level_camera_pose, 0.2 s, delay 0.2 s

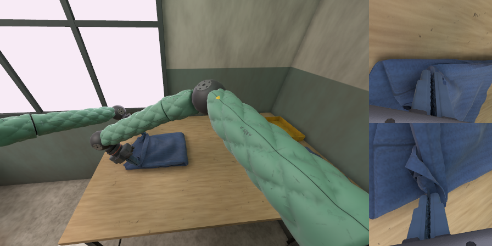R -248 579 446, 56 82 5, 82 -57 8, 3. L -273 580 689, 57 82 6, 82 -57 8, 3. Base. Head 8 35. Camera 632, 0 58 81, 100 -1 0
R438645362556582505582443508003 L432645422557582506582443508003 B500500500 E500500

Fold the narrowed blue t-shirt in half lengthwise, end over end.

R435648361557582506581442508006 L429648422557582506581443509005
